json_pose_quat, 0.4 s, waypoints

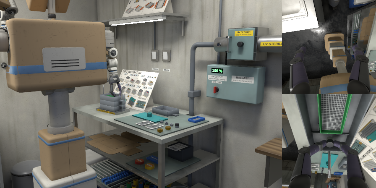R 319 -509 112, -19 -5 -98, 23 -97 1, 14, tips 0 -13 144, 0 18 145. L 430 127 398, 1 -1 -100, -1 -100 1, 126, tips 0 75 146, 0 -74 147. Base. Camera -1263 429 458, 80 -58 -18, -59 -81 -1
{"right": {"position": [0.319, -0.509, 0.112], "rotation": [0.016, 0.989, 0.114, -0.097], "gripper": 0.014, "thumb": [0.000, -0.013, 0.144], "index": [0.000, 0.018, 0.145]}, "left": {"position": [0.430, 0.127, 0.398], "rotation": [0.003, 1.000, -0.005, 0.003], "gripper": 0.126, "thumb": [0.000, 0.075, 0.146], "index": [0.000, -0.074, 0.147]}, "base": [0.000, 0.000, 0.000]}

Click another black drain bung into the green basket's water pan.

{"right": {"position": [0.317, -0.507, 0.105], "rotation": [0.010, 0.988, 0.114, -0.100], "gripper": 0.000, "thumb": [0.000, 0.019, 0.123], "index": [0.000, -0.031, 0.110]}, "left": {"position": [0.431, 0.125, 0.398], "rotation": [0.003, 1.000, -0.005, 0.006]}}
